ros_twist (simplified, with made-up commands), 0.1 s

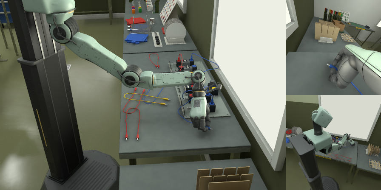R 810 105 24, 33 1 -94, 4 -100 0, 1, tips 23 40 128, 25 67 130, 8 53 80, -13 49 71. Base. Camera 1114 -1026 906, -43 74 -51, 87 49 -4

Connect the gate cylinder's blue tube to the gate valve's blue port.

twist: {linear: {x: -0.005, y: 0.000, z: 0.001}, angular: {x: 0.00, y: 0.00, z: 0.00}}
gripper: {position: 0.000}
thumb: {thumb_x: 0.000, thumb_y: 0.000, thumb_z: 0.000}
index: {index_x: 0.000, index_y: 0.000, index_z: -0.010}
middle: {middle_x: 0.000, middle_y: 0.005, middle_z: -0.015}
ring: {ring_x: 0.000, ring_y: 0.000, ring_z: 0.000}
cmd_vel: {linear: {x: 0.000, y: 0.000}, angular: {z: 0.00}}
